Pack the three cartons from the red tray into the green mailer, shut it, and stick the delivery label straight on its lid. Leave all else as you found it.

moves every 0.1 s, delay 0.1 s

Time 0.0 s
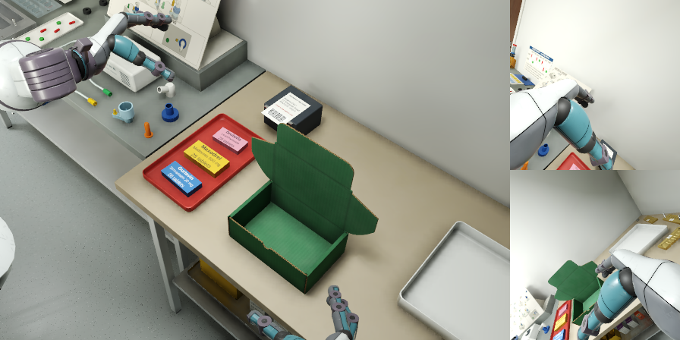C550 R516707351463528589593513534119t521486652i530630654m506630655e475780232 L453675481586546522513522403119t521513652i530370654m506370654e325714494

hold
B500498502
B499493508
B498487515
B496480523
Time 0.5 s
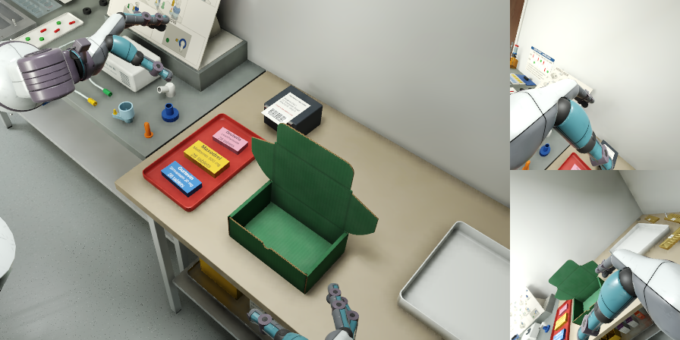C550 R516707352461528588592513536119t521486652i530630654m506630655e478780232 L451675481586546523515521403119t521513652i530370654m506370654e322714491

B496475529
B495470534
B495467538
B495466540
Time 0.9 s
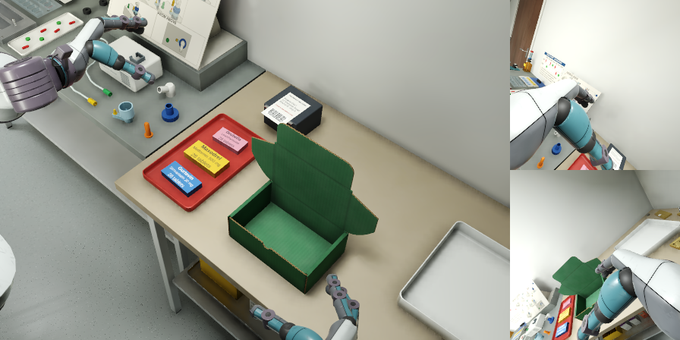C550 R517707355454528584589513544119t521486652i530630654m506630655e487780232 L441675478583546530523521405119t521513652i530370654m506370654e314714480

B495466540
B495466539
B495468536
B496472532
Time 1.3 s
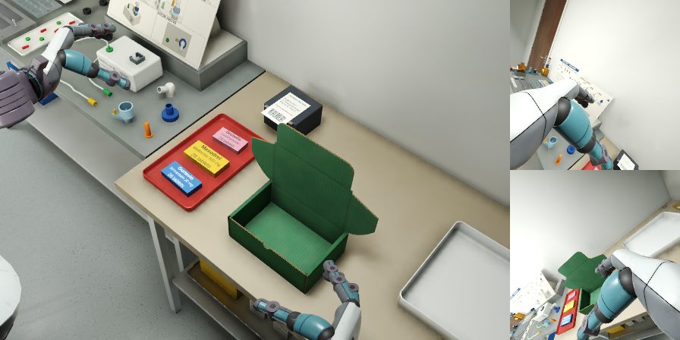C550 R517707360443528577582513555119t521486652i530630654m506630655e506780235 L426675472579546541535522409119t521513652i530370654m506370654e298714454

B497478527
B498483520
B498490513
B499496505
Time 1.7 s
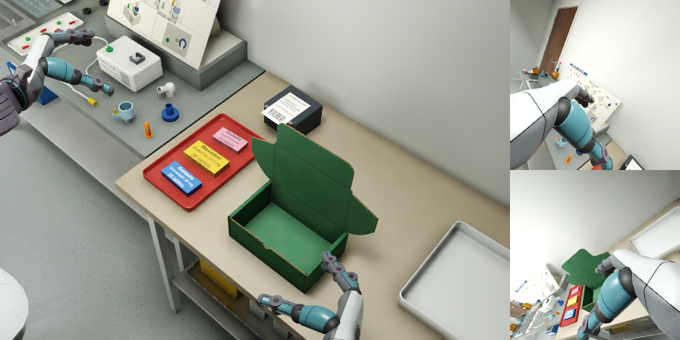C550 R518707363439528574579513560119t521486652i530630654m506630655e514780238 L419675469576546546541522411119t521513652i530370654m506370654e293714443

hold
hold
hold
hold
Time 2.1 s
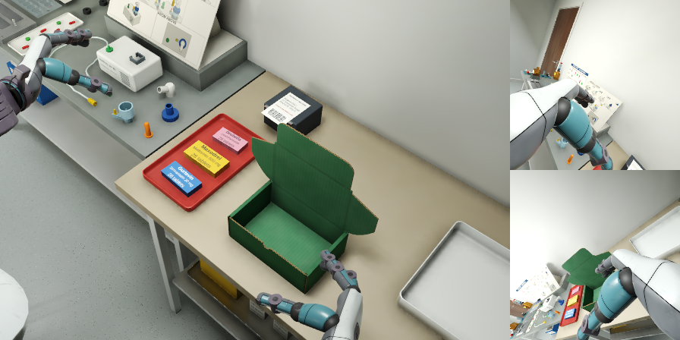C550 R517707364439528574579513560119t521486652i530630654m506630655e514780238 L418675469576546546541521411119t521513652i530370654m506370654e293714443

hold
Lm500501500
Li497500500m500518500
Li494500500m500549485
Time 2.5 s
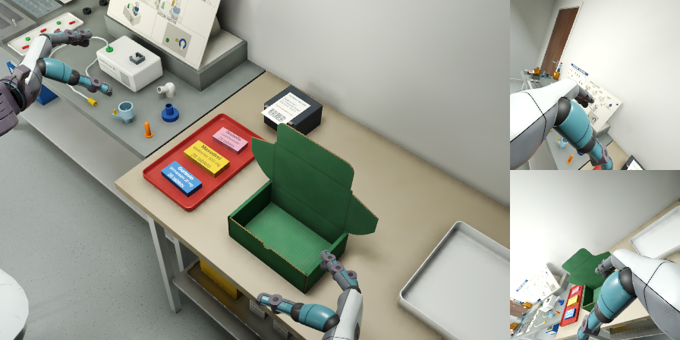C550 R517707363439528574579513560119t521486652i530630654m506630655e514780238 L419675469576546546541522411119t521514652i530370654m506371655e293714443

Li493500499m502566457
Li495500499m503553443
Lm503525457
hold
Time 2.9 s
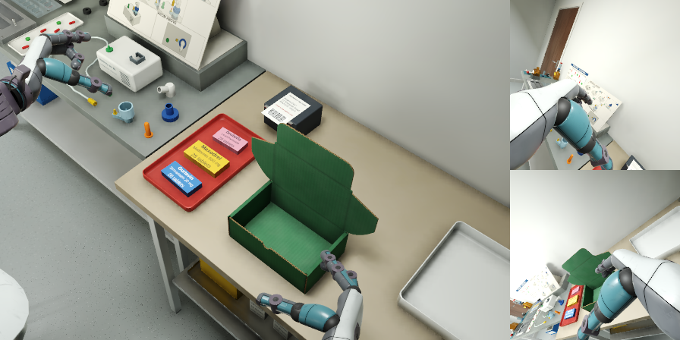C550 R517707363439528574579513560119t521486652i530630654m506630655e514780238 L419675469576546546541522411085t521514652i522371653m508445599e293714443

Lm500501494
hold
hold
Ri499500500m500494500 Lm500500499
Ri496500500m500465495
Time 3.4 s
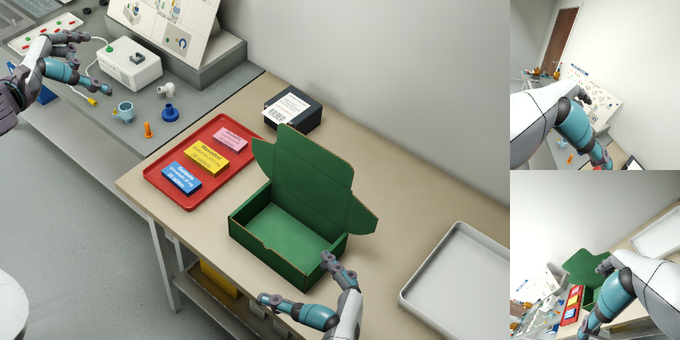C550 R517707363439528574579513560119t521486652i530630654m506630655e514780238 L419675469576546546541522411085t521514652i522371653m508446594e293714443

Ri494500499m501435470
Ri493500499m502438449
Rm503464448
Rm502488468
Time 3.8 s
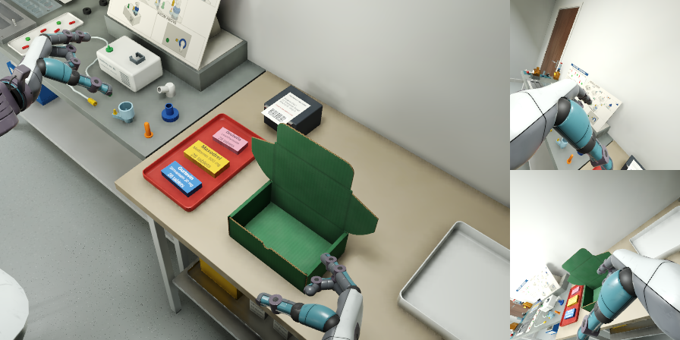C550 R517707363439528574579513560088t521486652i523629653m507560614e514780238 L419675469576546546541522411085t521514652i522371653m509446593e293714443

hold
hold
hold
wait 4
R508501503505494491500t500502501i500491502 L512516509499507502500t500498501i499509502
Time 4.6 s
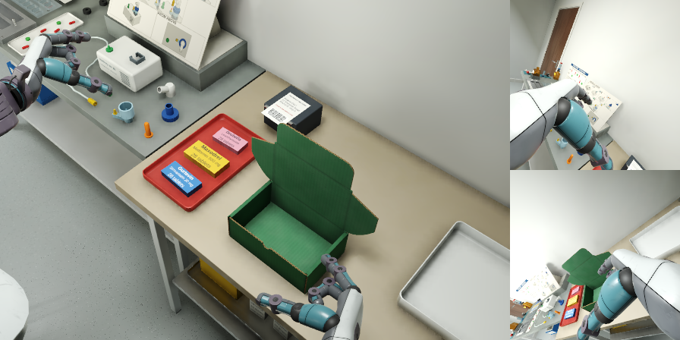C550 R517707363439528574579513560085t521486652i522629653m509554593e514780238 L419675469576546546541522411085t521514652i522371653m509446593e293714443

R516502506510488481500t500505501i500487502 L524532519498513505500t500495501i499513502
R520504508512486478500t500508501i500486501 L529540524497515506500t500492501i500514501
R520504508512486478500t500511501i500489500e497509520 L529540524497516505500t500489501i500512500e490503493
R520503507512487478500t500512501i500490500 L529539523498516505500t500488501i500510500e493504495
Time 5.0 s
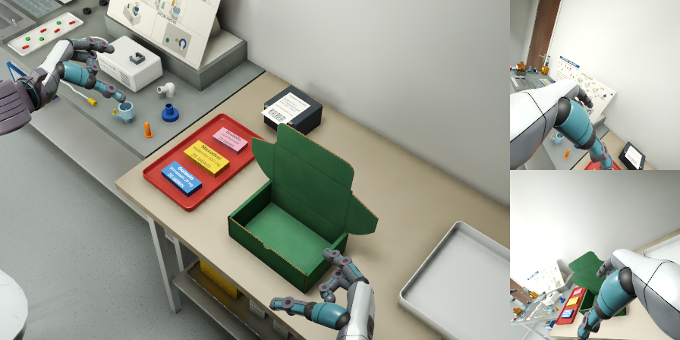C550 R524709365435535567567485573072t521492653i522615654m509554593e513783243 L429688476579553531523521405072t522508653i521386654m509446593e288717440

R519502507513487477500i500490500 L528539523498516505500i500510500
R519502507513486477500t500505498i500489500 L529540523497516505500t500495498i500511500
R519503508512486478500t500506499i500489500 L529540523497516505500t500494499i500506500
R519503507512486478500t500508499i500489500 L529539523498516505500t500492499i500505500
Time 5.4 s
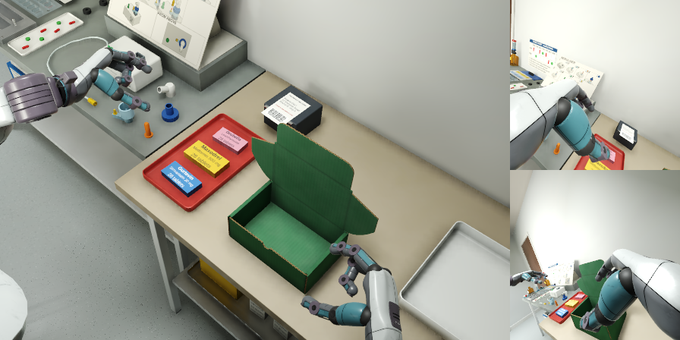C550 R531710368435544562544455578056t522503654i522603654m509554593e514784252 L440703483579560512501518402055t522497654i521397654m509446593e290721440

R518503507512486478500t499510500i500489500 L528538523498515505500t500490500
R518502507512487477500t500511500i501489500 L529538523498515505500t500489500
R518502507512487477500t500511500i501491500 L530539523497516505500i501508500m500500499
R518502506511487478500t500511500i500496500 L531540523497516505500t499500500i500501500m500500501
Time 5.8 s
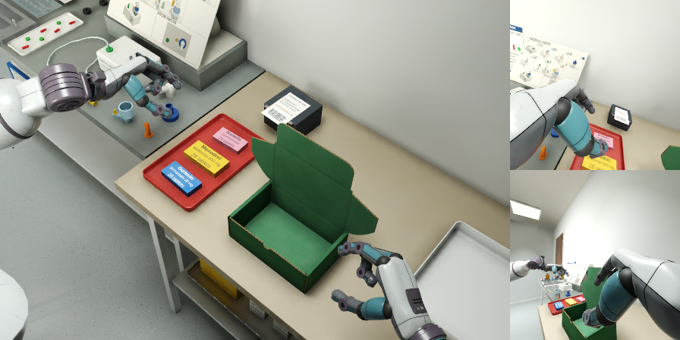C550 R539711371440555558509432573037t521514653i522589654m509554593e518782265 L452720492575566492477514404042t522486653i521402654m509446593e300729444

R517503506511487478500t500511500i500497500 L531541523498516506500t500499500i500499500m500500501e538515512
R517503506511487478500t500510500 L532541523498516506500t500499500e542514512
R517502506511487478500t500499500i500499500 L532540524497515505500
R517502506511486478500t501506499i502491498m500500498 L532541524497515505500m500500499
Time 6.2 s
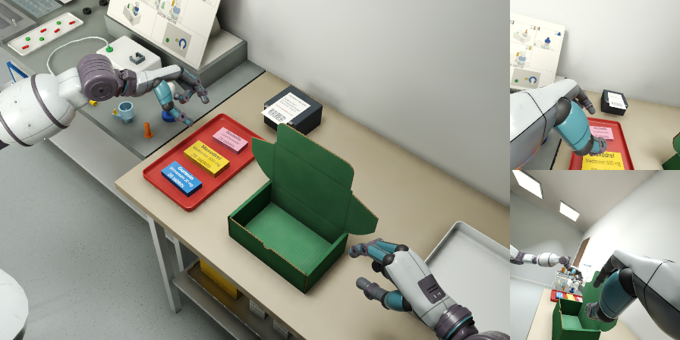C550 R548713374449564558467424556020t521528653i523584655m509554593e526772279 L467740501562572469451506413038t521483653i522403654m508446593e321737450

R517503506511486477500t500500501i500499500m500500499 L529538521498514505500
R517503506511486477500t500504500e517473514 L518523512499508503500
R517502505512486477500t500500501m500500501e522467497 L506507504
R517501504512486476500t501510498i501492498m500500499e525460486 L499499499501500501500
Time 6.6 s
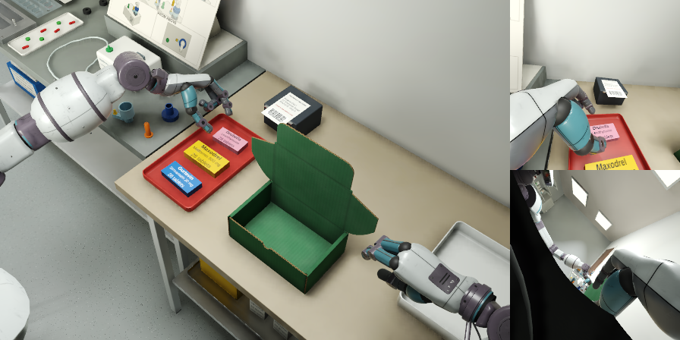C550 R556715377459569560433433532018t521530653i523582654m509554592e533761285 L476753508552574457437499422038t522482653i522403654m509446593e336741452

R518501503512487476500t500502500i500501500m500500501e524458483
R519504505512487477500t500501500e521459485
R519505506512486477500e518460487
R518504506512486477500e516460488 L500500501
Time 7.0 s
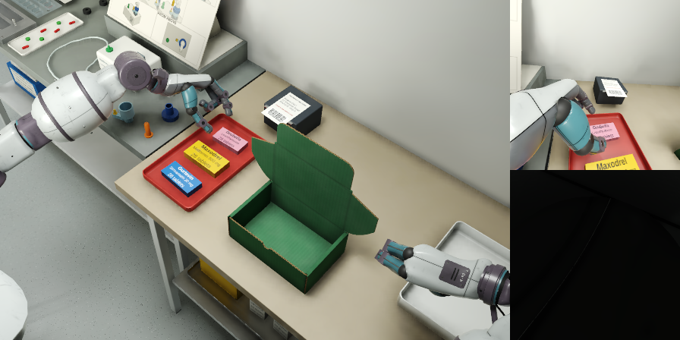C550 R564716379470570565410457505015t522533653i523582654m509554593e543743279 L476753508552574458437500422038t522482653i522403654m509446593e336741452

R517503504512487476500e514462488
R518503504512487477500e511466493
R517503504511488479500e508471494
R511503503507493486500e505482495
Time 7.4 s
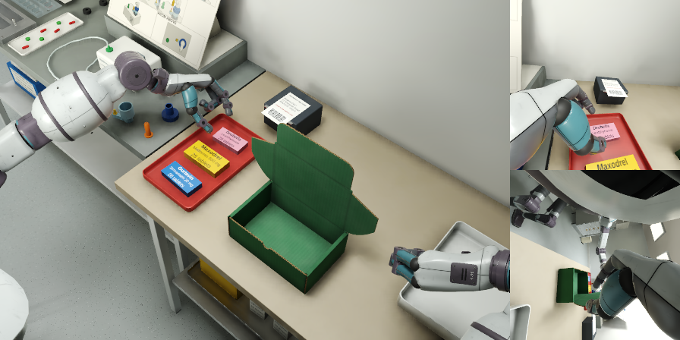C550 R571718381478566572402487483015t522533653i523583654m509554593e547731276 L476752508552574458437500422038t522482653i522403654m509446593e336741452

hold
R500500500500500499500
hold
L501502500
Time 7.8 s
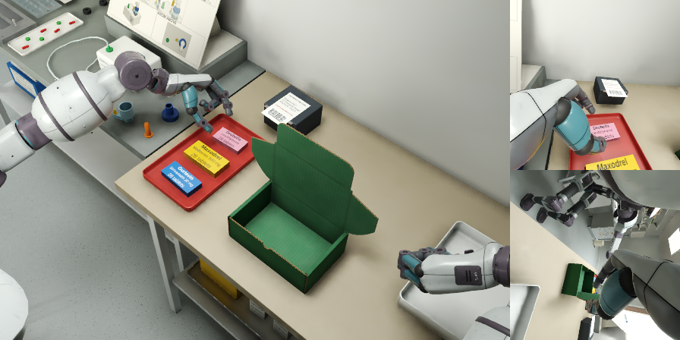C550 R574718382481564575403500476015t522533653i523583654m509554593e548727275 L476753508552574458437500422038t522482653i522403654m509446593e336741452

L505511497
L510520495
L511524494
L511522494t500498500i500501500
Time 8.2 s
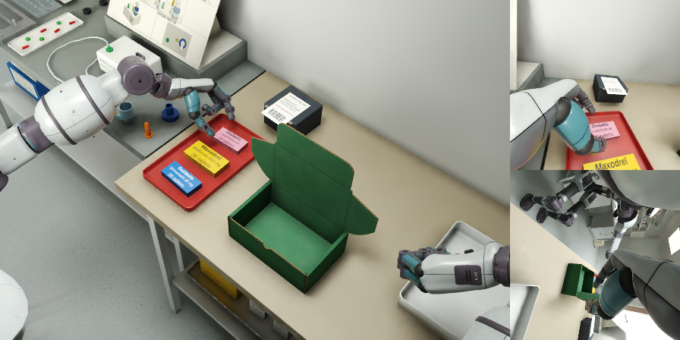C550 R574718382482564574403500476015t522533653i523583654m509554593e548727275 L478757507552574458437500422038t522482653i522403654m509446593e337743451

L509518494
L507515495t500495500i500505500m500500498
L504509497t500498500i500502500m500500501
L502504499t500496500i500504500m500500501
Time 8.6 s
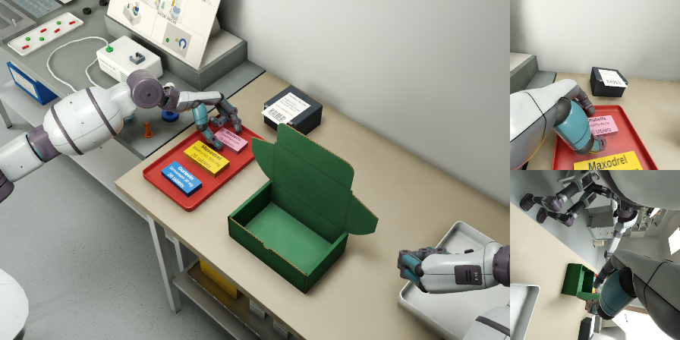C550 R574718382482564574403500476015t522533653i523583654m509554593e548727275 L482765504552574458437500422035t522480653i522404654m509446592e339747450

L500501500t499496500i500504500
hold
L500501500t499496500i500504500
Lt499496500i500504500
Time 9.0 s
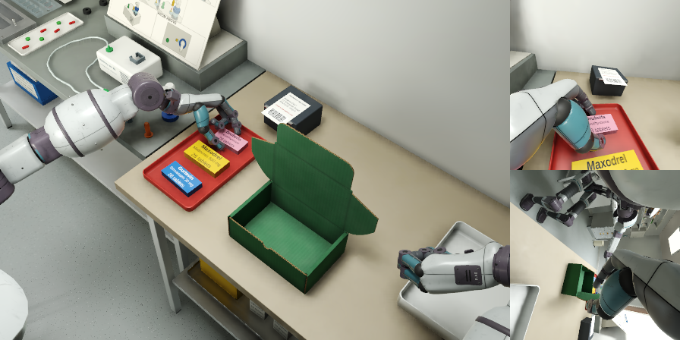C550 R574718382482564574403500476015t522533653i523583654m509554593e548727275 L482766504552574458437500422029t522476653i522409654m509446593e340747450

Lt499496500i500504500
Lt499496500i501504500
Lt499499500i500501500
Lt499496499i500504499m500500498
Lt500492498i501508498m500501496
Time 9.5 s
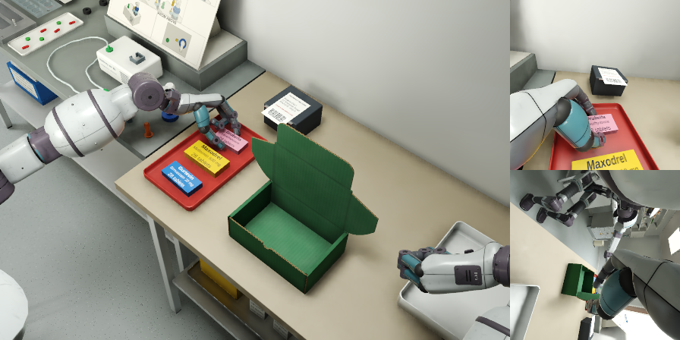C550 R574718382482564574403500476015t522533653i523583654m509554593e548727275 L482766504552574458437499422025t523474653i522412655m509446593e340747450

L500496500t499491498i501509498
L500483499t499490499m500500496e498491504
L500472496t500491499m500500496e497487505
L499470487m500500496e494489504
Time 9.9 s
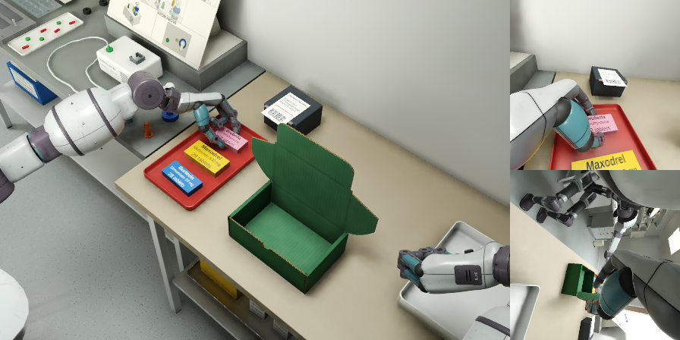C550 R574718382482564574403500476015t522533653i523583654m509554593e548727275 L482763504552574458437500422022t521473653i522414654m509446589e339746450

L498474476500501500500m500500496e489492502
L497479464500502500500e483495499
L496482455500502499500m500500496e481496498
L496484451500502500500
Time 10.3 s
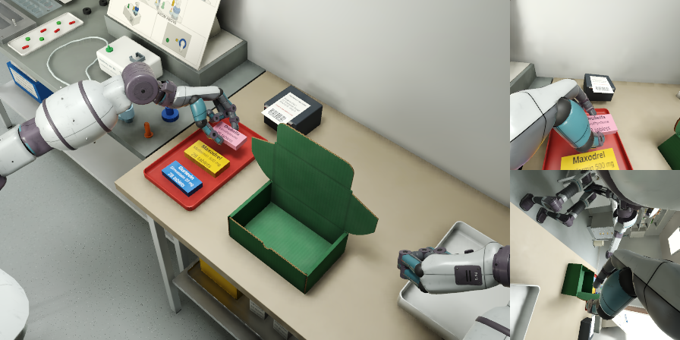C550 R574718382481564574403500476015t522533653i523583654m509554593e548727275 L481751491551575457436500423022t521473653i522413654m509446583e332742451

L496484450500502500500t502491499m500499497
L498484451499502500500
L501487452499502500500
L506489454499502500500m500499499
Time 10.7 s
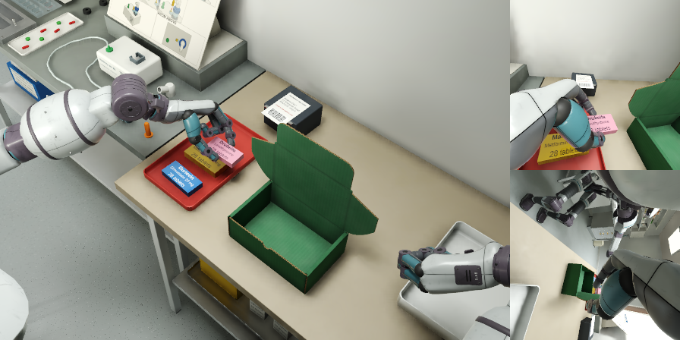C550 R574718382481564574403500476015t522533653i523583654m509554593e548727275 L480745473551575457435501424023t522473653i522413654m509445580e327741450

L513491456499502500500e509500502
L520494459
L527496462500501500500
L534500464
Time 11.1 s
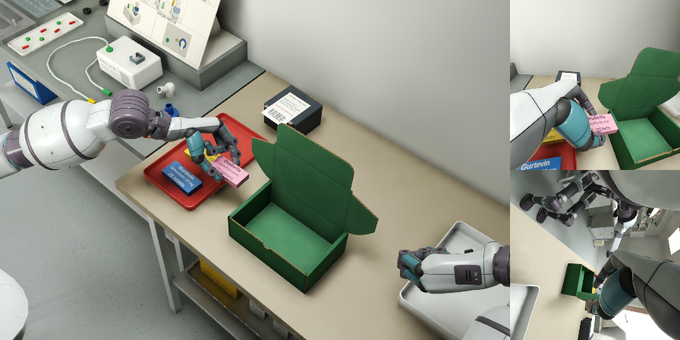C550 R574718382482564574403500476015t522533653i523583654m509554593e548727275 L486741451550574456433500425023t523473653i522413654m509444579e334742451

L538501466500501500500t500494499i500505500m500500499
L540502467t500497499i500503500m500500501e543509501
L540503466m500501502e544508499
L540502466m500501503e546508496
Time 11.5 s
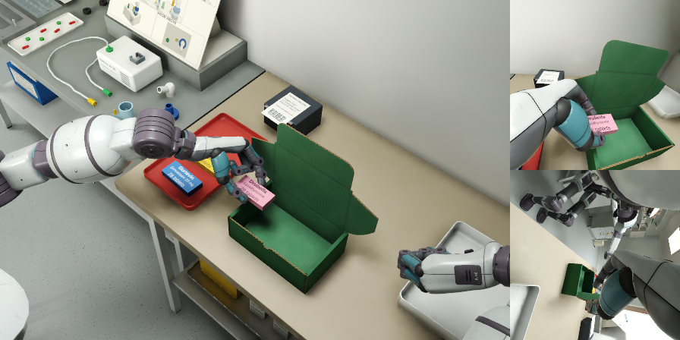C550 R574718382482564574403500476015t522533653i523583654m509554593e548727275 L500741438549574455433500426024t523473653i522413655m509444579e348746451

L534502472m500500503e539507495
L519501485
hold
Lt500495499i500505499
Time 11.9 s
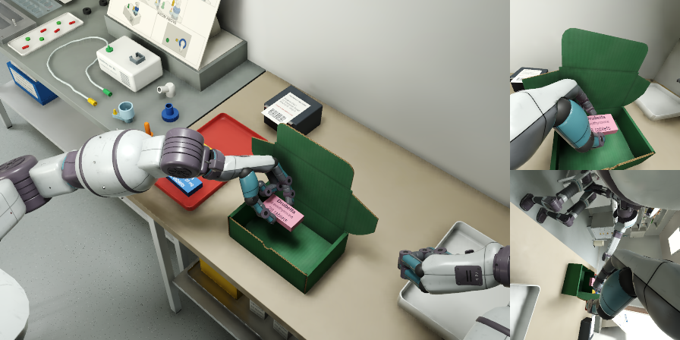C550 R575718382482564574403500476015t522533653i523583654m509554593e548727275 L514742426549575455432500426024t522473653i522413655m509445582e363749449

hold
Lt500494499i501507499m500500499
L501501499t501492499i501508498m500500497
L507511493t501491499i501509498
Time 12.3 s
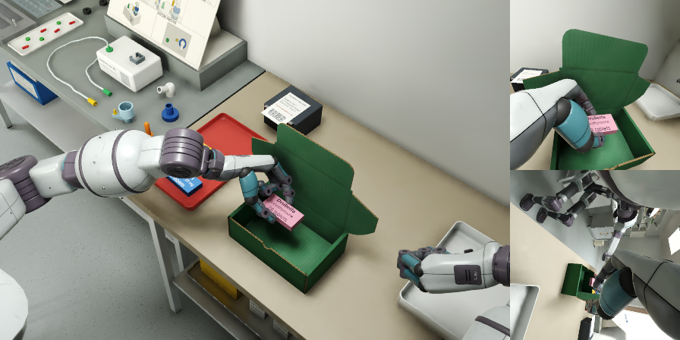C550 R574718382482564574403500476015t522533653i523583654m509554593e548727275 L513742427549574455433500426024t522473653i522413655m509445583e363749449

L515523486
L518532484i501508499m500500499
L515534487
L510535491t501493499i501507499m500499499e502516491
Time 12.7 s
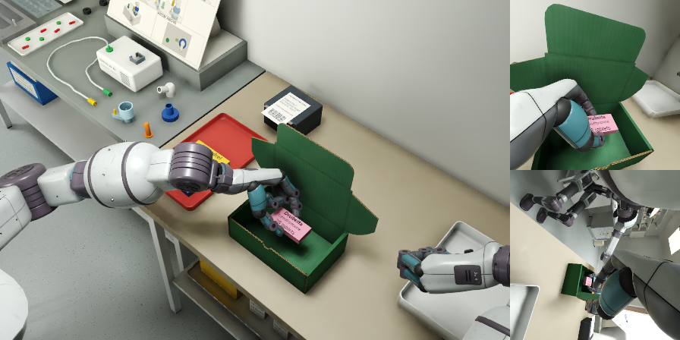C550 R574718382482564574403500476015t522533653i523583654m509554593e548727275 L518750422549575455432500426023t523473653i522413654m509445580e367754447

L505535495t500496499i500504499e497514493
L502528498t500497499i500503499m500500501
L501520499t500497500m500501502
L500510500t500499500i500501500m500500501
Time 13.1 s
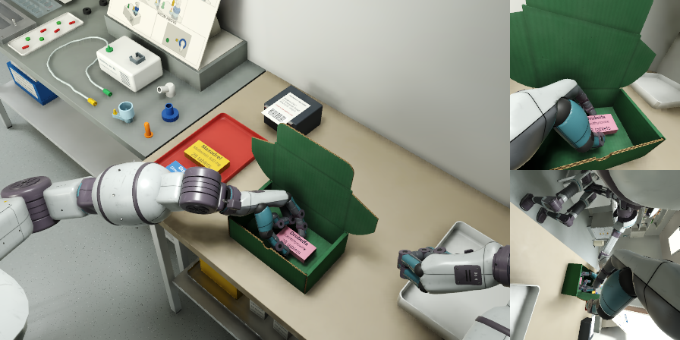C550 R574718382482564574403500476015t522533653i523583654m509554593e548727275 L521764419549574455433500426024t523473653i522413655m509444579e367760443

Lt500499500i500500501m500499499
Lt499500500
Lt499501500i500499500m500500499
Lt499501500
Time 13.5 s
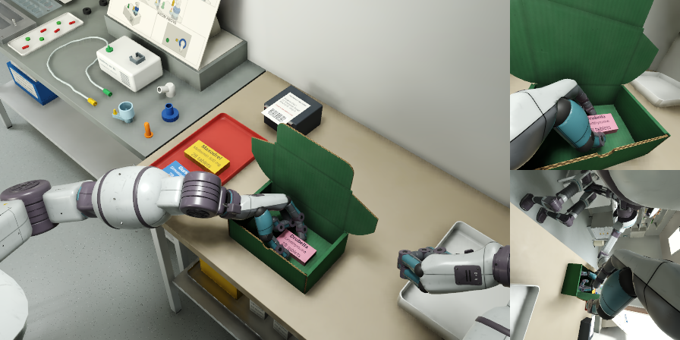C550 R574718382482564574403500476015t522533653i523583654m509554593e548727275 L521766419550574455433501426025t524474653i522412655m509444579e367762442

Lt499503500i499497499
Lt498506500i499493500m500501503
Lt497507500i498492500m500502508
Lt497507500i499493500m500502509
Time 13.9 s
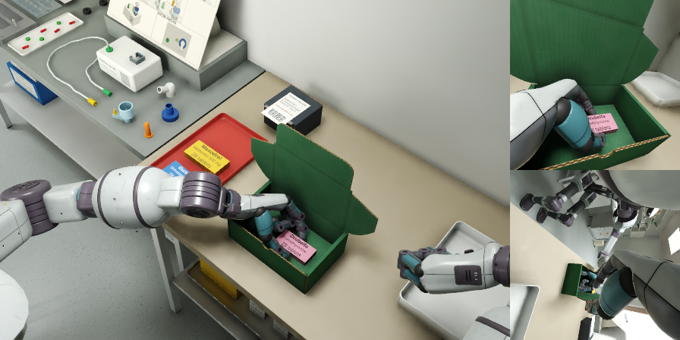C550 R574718382482564574403500476015t522533653i523583654m509554593e548727275 L521766419550574455433501426029t524476653i522409654m509445581e367762442

Lt496506500i499494500m500501509
Lt496505500m500500506
hold
Lt497501500i500501500m500499502
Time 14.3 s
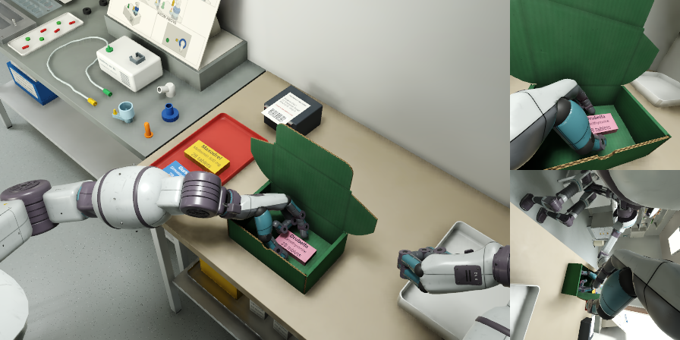C550 R574718382482564574403500476015t522533653i523583654m509554593e548727275 L521766419550574455433501426034t523480653i521403654m509446591e367761442

Lt498496500i500503500
L500502500t499492499i501507499m500500497
L499491501t499489499i501510499
L497476503m500500496
L492462508t499505501i499496501m500500503
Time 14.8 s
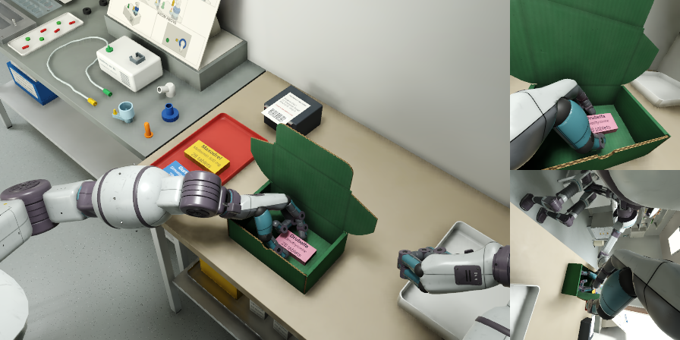C550 R574718382482564574403500476015t522533653i523583654m509554593e548727275 L521765419549574455433500426026t522474653i522410654m509446590e367761443

L486457513m500500503e493476514
L484466513e489478512
L491485508m500500501
L498498503m500500501
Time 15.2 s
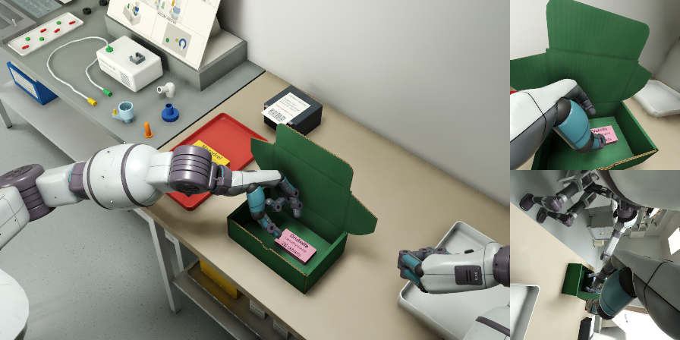C550 R574718382481564575403500476015t522533653i523583654m509554593e548727275 L516749424550575456433501426031t521478653i521406655m509446592e365753448

hold
hold
hold
L491487506
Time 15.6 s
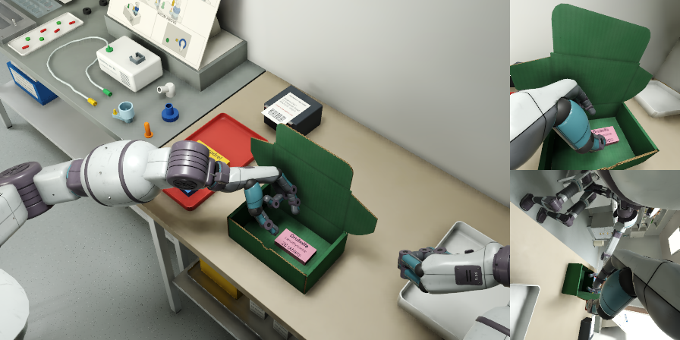C550 R574718382482564574403500476015t522533653i523583654m509554593e548727275 L516749425549575455433500426032t521479654i521406655m509446593e364752448

L481477514t500503500i500496500
L469480524t500505500i500495500
L461492531i500495500e457488506
L457498535e451488504
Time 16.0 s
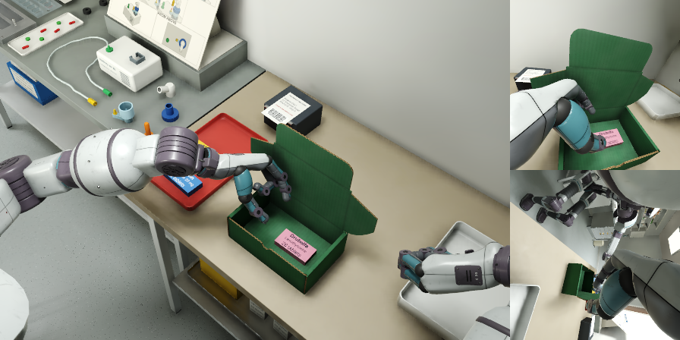C550 R575718382481564574403500476015t522533653i523583654m509554593e548727275 L508742430550575456433501426036t521481654i521403655m509446593e357748450

L458500535i500499500e452487502
L459501534
L459502533
L458505532499501500500
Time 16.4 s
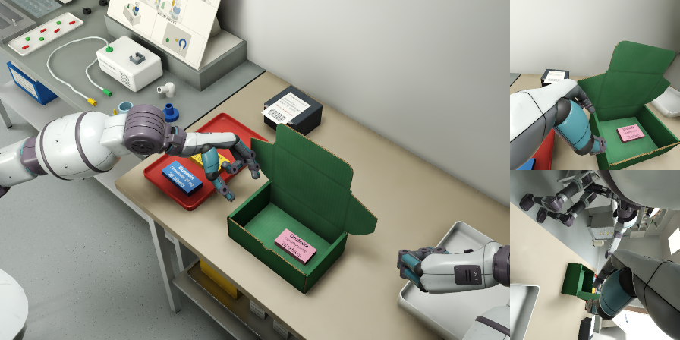C550 R574718382482564574403500476015t522533653i523583654m509554593e548727275 L488742447550574455433501426040t521484654i521400655m509446593e331742451

L457507531499501499500
L457510530499501499500
L458512530498502499500e457486490
L458514529498502499500
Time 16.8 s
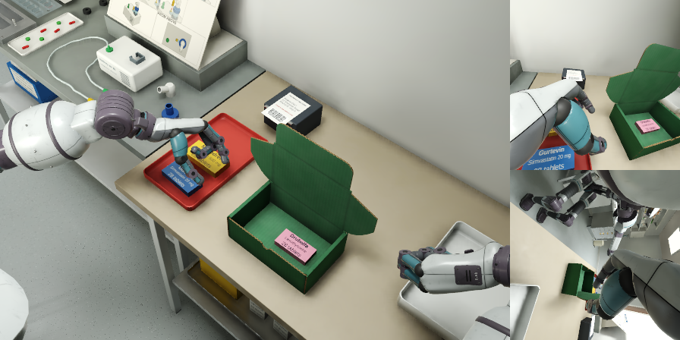C550 R574718382482564575403500476015t522533653i523583654m509554593e548727275 L470745461550573454432500427040t521484654i521400655m509446593e312737447

L457515528498502498500
L457516527498502498500
L460515526498502498500
L475509516
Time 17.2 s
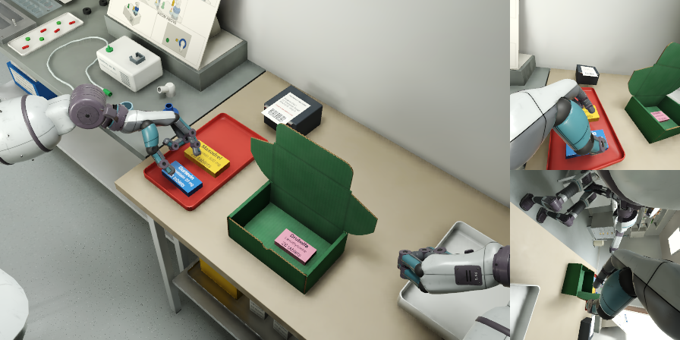C550 R574718382482564574403500476015t522533653i523583654m509554593e548727275 L453751472551571451430500429040t521484654i521400655m509446593e300734442

L492504506
hold
hold
hold
